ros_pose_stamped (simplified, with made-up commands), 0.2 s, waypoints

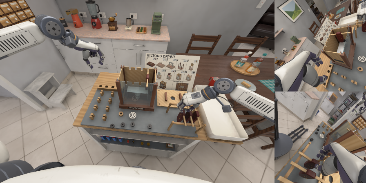R 457 -235 169, 0 0 -100, 0 100 0, 21, tips 15 29 124, 24 65 125, 7 65 125, -10 40 66, -21 39 60. L 568 277 368, 0 0 -100, -77 64 0, 39, tips 15 -20 124, 23 -73 126, 6 -73 125, -10 -40 66, -22 -39 59. Base. Head 6 50. Camera 127 8 691, 64 7 -76, 11 -99 0
right_pose: {position: {x: 0.4571, y: -0.2346, z: 0.1695}, orientation: {x: 0.002, y: -1.000, z: 0.001, w: 0.001}}
right_gripper: {position: 0.0207}
right_thumb: {thumb_x: 0.0149, thumb_y: 0.0291, thumb_z: 0.1244}
right_index: {index_x: 0.0242, index_y: 0.0650, index_z: 0.1255}
right_middle: {middle_x: 0.0065, middle_y: 0.0646, middle_z: 0.1252}
right_ring: {ring_x: -0.0096, ring_y: 0.0401, ring_z: 0.0658}
right_little: {little_x: -0.0210, little_y: 0.0389, little_z: 0.0596}
left_pose: {position: {x: 0.5684, y: 0.2772, z: 0.3679}, orientation: {x: 0.422, y: -0.906, z: 0.002, w: 0.001}}
left_gripper: {position: 0.0386}
left_thumb: {thumb_x: 0.0148, thumb_y: -0.0197, thumb_z: 0.1244}
left_index: {index_x: 0.0233, index_y: -0.0734, index_z: 0.1259}
left_middle: {middle_x: 0.0060, middle_y: -0.0732, middle_z: 0.1254}
left_ring: {ring_x: -0.0103, ring_y: -0.0396, ring_z: 0.0656}
left_little: {little_x: -0.0217, little_y: -0.0394, little_z: 0.0593}
base: {forward: 0.0000, left: 0.0000, turn_left: 0.000}
head: {pan: 0.107, tilt: 0.867}

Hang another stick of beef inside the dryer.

right_pose: {position: {x: 0.4571, y: -0.2346, z: 0.1475}, orientation: {x: -0.001, y: -1.000, z: 0.002, w: 0.001}}
right_gripper: {position: 0.0208}
right_thumb: {thumb_x: 0.0150, thumb_y: 0.0297, thumb_z: 0.1244}
right_index: {index_x: 0.0242, index_y: 0.0651, index_z: 0.1255}
right_middle: {middle_x: 0.0066, middle_y: 0.0643, middle_z: 0.1252}
right_ring: {ring_x: -0.0097, ring_y: 0.0401, ring_z: 0.0654}
right_little: {little_x: -0.0207, little_y: 0.0388, little_z: 0.0597}
left_pose: {position: {x: 0.5696, y: 0.2771, z: 0.3679}, orientation: {x: 0.422, y: -0.906, z: 0.002, w: 0.001}}
left_thumb: {thumb_x: 0.0149, thumb_y: -0.0198, thumb_z: 0.1244}
left_index: {index_x: 0.0233, index_y: -0.0736, index_z: 0.1259}
left_middle: {middle_x: 0.0060, middle_y: -0.0731, middle_z: 0.1254}
left_ring: {ring_x: -0.0093, ring_y: -0.0390, ring_z: 0.0660}
left_little: {little_x: -0.0215, little_y: -0.0394, little_z: 0.0594}
base: {forward: 0.0000, left: 0.0001, turn_left: 0.000}
